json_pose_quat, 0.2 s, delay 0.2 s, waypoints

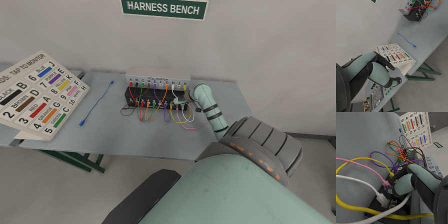R 378 -415 57, 23 -22 -95, 71 70 0, 0, tips 15 30 104, 14 47 105, 6 38 53. L 495 334 351, 18 17 -97, -72 70 -1, 15, tips 13 -20 104, 13 -59 105, 5 -36 62. Base. Head -41 48. Camera 86 -49 569, 45 -44 -78, -66 -75 5
{"right": {"position": [0.378, -0.415, 0.057], "rotation": [0.149, 0.380, 0.911, -0.060], "gripper": 0.000, "thumb": [0.015, 0.030, 0.104], "index": [0.014, 0.047, 0.105], "middle": [0.006, 0.038, 0.053]}, "left": {"position": [0.495, 0.334, 0.351], "rotation": [0.118, -0.387, 0.913, 0.045], "gripper": 0.015, "thumb": [0.013, -0.020, 0.104], "index": [0.013, -0.059, 0.105], "middle": [0.005, -0.036, 0.062]}, "base": [0.000, 0.000, 0.000], "head": [-0.722, 0.836]}

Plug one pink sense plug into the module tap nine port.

{"right": {"position": [0.383, -0.424, 0.054], "rotation": [0.151, 0.381, 0.910, -0.063], "gripper": 0.001, "thumb": [0.017, 0.060, 0.088], "index": [0.020, 0.017, 0.087], "middle": [0.006, 0.038, 0.052]}, "left": {"position": [0.496, 0.332, 0.351], "rotation": [0.113, -0.387, 0.914, 0.046], "gripper": 0.016, "thumb": [0.013, -0.019, 0.105], "index": [0.013, -0.058, 0.105], "middle": [0.005, -0.037, 0.062]}}
